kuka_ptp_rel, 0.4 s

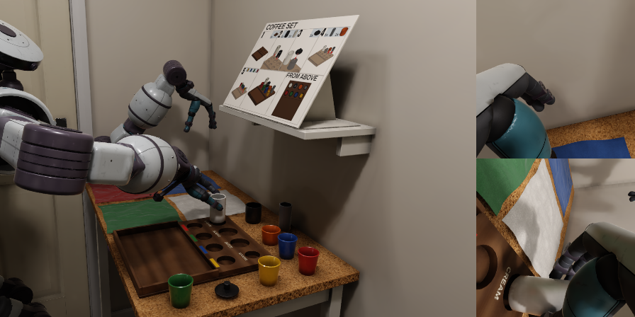R joints 97 103 -80 133 -138 24 167, 599 -480 95, 63 -40 -67, 54 84 0, 45, tips 22 23 153, 30 89 154, 6 89 154. L joints 96 -10 -27 87 3 -114 30, 839 -112 264, 0 0 -100, -100 0 0, 119, tips 21 13 152, 30 -130 154, 6 -130 154. Torso joints 337. Base. Camera -231 -1388 570, 69 68 -26, 71 -71 4

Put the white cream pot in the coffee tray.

R: PTP_REL {A1 3.51, A2 -0.57, A3 -4.18, A4 -0.26, A5 -1.51, A6 0.13, A7 0.39}
R: GRIP(30.6)
L: PTP_REL {A1 0.13, A2 -0.02, A3 0.03, A4 0.02, A5 0.01, A6 -0.09, A7 -0.01}
SET_torso({t1 -1.0})
